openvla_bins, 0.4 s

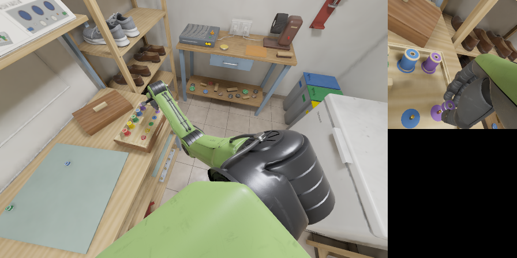R -228 -134 772, 2 52 86, -60 -68 42, 13, tips 15 31 125, 24 59 125, 6 58 125, -11 43 57. Base. Camera 1547, 0 -53 -85

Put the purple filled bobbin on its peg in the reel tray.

128 135 140 128 128 128 1 128 128 128 128 128 128 128 128 128 128 128 128 128 128 128
